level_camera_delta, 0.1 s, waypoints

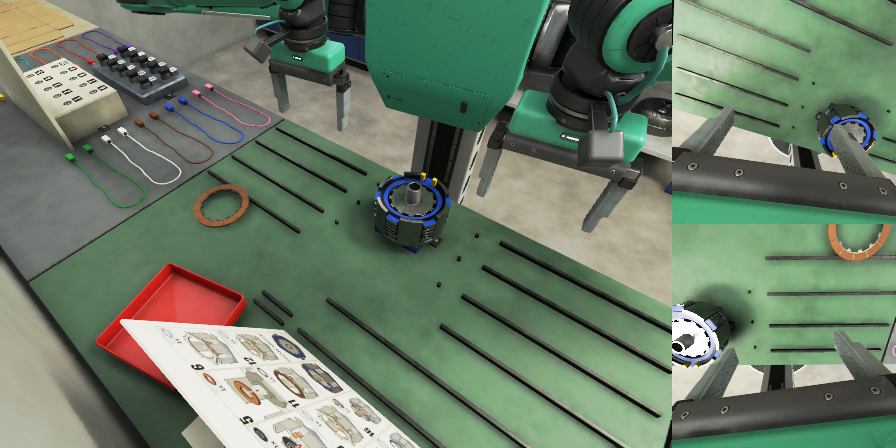R -54 364 577, 0 100 0, -86 0 51, 110. L 225 329 318, 0 100 0, -86 0 51, 110. Base. Camera 1418, -3 75 66, 100 3 0

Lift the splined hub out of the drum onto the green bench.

R500500500500500500500 L500500502500500500460 B501500500
